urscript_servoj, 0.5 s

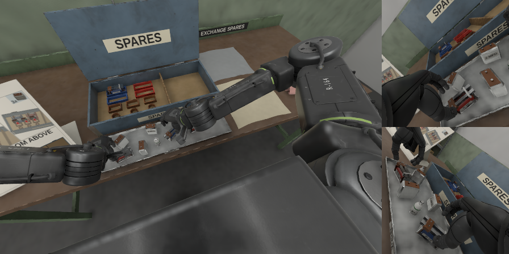R joints 89 43 -116 133 23 -55 81, 421 -51 67, 12 8 -99, 82 55 14, 44, tips 13 11 105, 20 68 106, 5 68 105, -8 34 56, -18 33 50. L joints 106 44 -135 144 31 -81 125, 389 167 70, 5 1 -100, -98 -19 -5, 38, tips 13 -14 104, 20 -65 105, 5 -64 105, -8 -34 56, -17 -33 50. Torso joints 688. Base. Head -20 58. Camera 118 -23 544, 50 -18 -85, -34 -94 0
servoj([1.5517, 0.7590, -2.0189, 2.3150, 0.4054, -0.9614, 1.4167]) # right
rq_move(114) # right
set_thumb([0.013, 0.011, 0.105]) # right
set_index([0.020, 0.068, 0.106]) # right
set_middle([0.005, 0.068, 0.105]) # right
set_ring([-0.008, 0.034, 0.056]) # right
set_little([-0.018, 0.033, 0.050]) # right
servoj([1.8497, 0.7641, -2.3637, 2.5113, 0.5413, -1.4133, 2.1770]) # left
rq_move(135) # left
set_thumb([0.013, -0.014, 0.104]) # left
set_index([0.020, -0.065, 0.105]) # left
set_middle([0.005, -0.064, 0.105]) # left
set_ring([-0.008, -0.034, 0.056]) # left
set_little([-0.017, -0.033, 0.050]) # left
set_torso([0.688])
set_base([0.000, 0.000, 0.0000])
set_head([-0.3465, 1.0131])

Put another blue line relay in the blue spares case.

servoj([1.5089, 0.7524, -2.0243, 2.2929, 0.3583, -0.9561, 1.4257]) # right
rq_move(113) # right
servoj([1.8033, 0.7614, -2.3813, 2.4886, 0.4872, -1.4106, 2.1899]) # left
set_middle([0.005, -0.065, 0.105]) # left
set_base([0.000, 0.000, 0.0004])
